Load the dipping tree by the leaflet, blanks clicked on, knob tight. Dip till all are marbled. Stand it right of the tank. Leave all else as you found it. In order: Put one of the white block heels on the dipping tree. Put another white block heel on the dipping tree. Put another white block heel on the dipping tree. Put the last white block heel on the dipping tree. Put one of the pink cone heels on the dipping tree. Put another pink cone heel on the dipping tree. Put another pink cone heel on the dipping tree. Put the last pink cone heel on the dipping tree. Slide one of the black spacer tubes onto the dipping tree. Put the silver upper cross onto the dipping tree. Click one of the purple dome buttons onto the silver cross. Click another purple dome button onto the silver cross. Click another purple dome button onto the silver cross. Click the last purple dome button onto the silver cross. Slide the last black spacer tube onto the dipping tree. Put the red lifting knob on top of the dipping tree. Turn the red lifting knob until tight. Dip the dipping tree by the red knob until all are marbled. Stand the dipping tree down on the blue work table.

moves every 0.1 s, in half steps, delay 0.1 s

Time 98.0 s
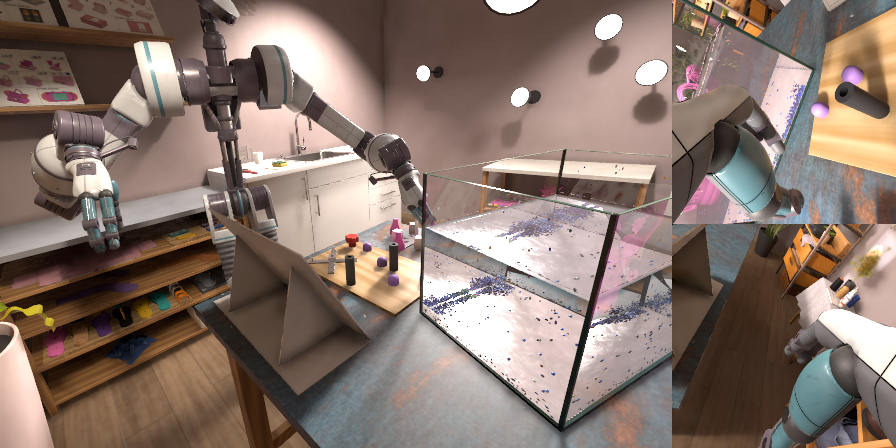C520 R368556412499600501546501411119t521486652i530630654m506630655e272550495 L559586461549587495509500600032t521479653i522407655m508446593e535542603

L392500479497528482500t500498500i500501500m500500501
L398500485494528484500t500497500i500502500m500500501
L430502489497518489500t501487498i502513498m500500497
L472500496499508496500t500498500i500501500m500499500
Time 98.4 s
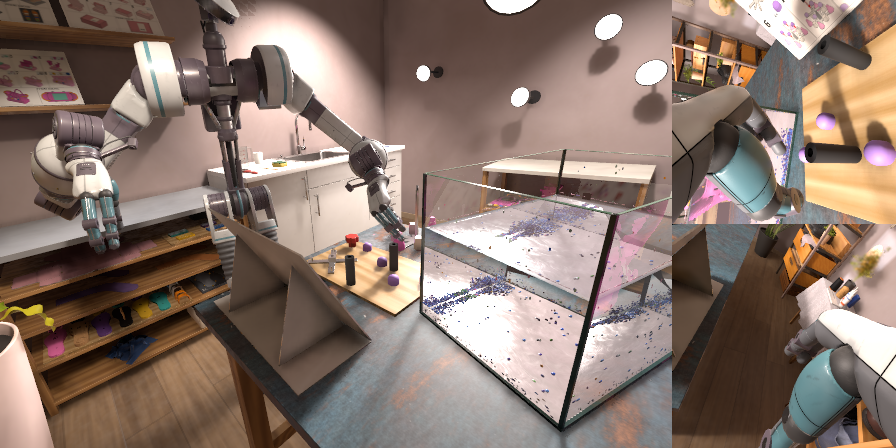C520 R368556412499600501546501411119t521486652i530630654m506630655e272551495 L537586457558580482529500596028t521477653i522411655m508446593e531546602

Lt500499500i500496500m500500501
Li499493501
L502502501t500501500
hold
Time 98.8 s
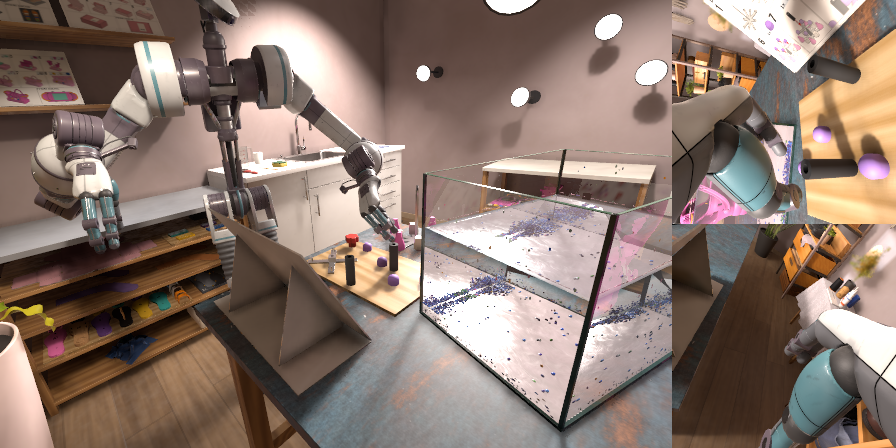C520 R368556412499600501546501411119t521486652i530630654m506630655e272551495 L536586456558579481530500595025t521474653i522410655m508446593e531546602

L500508500
L501530498
L502550499500498500500
L502554499
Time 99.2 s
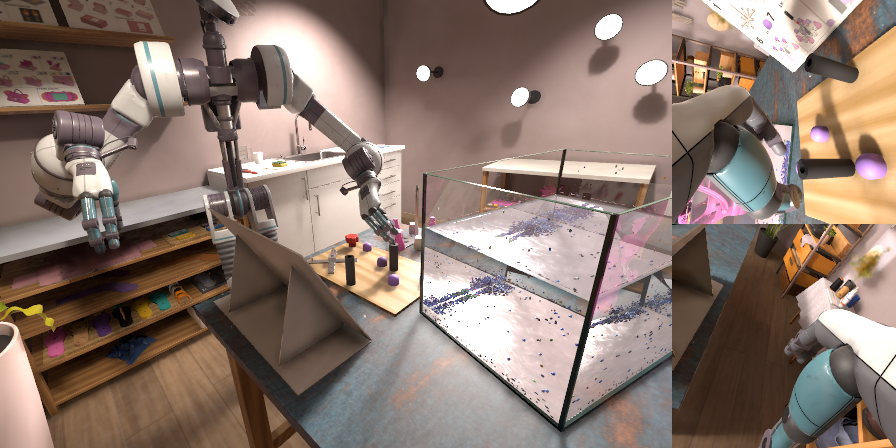C520 R368556412499600501546501411119t521486652i530630654m506630655e272551495 L536590456558579482530500595026t521474653i522410655m508446593e529548602

L500546500t500497500i500503500
L500532500t500495500i500505500
L498520499i500505500
Lt500496500i501505500
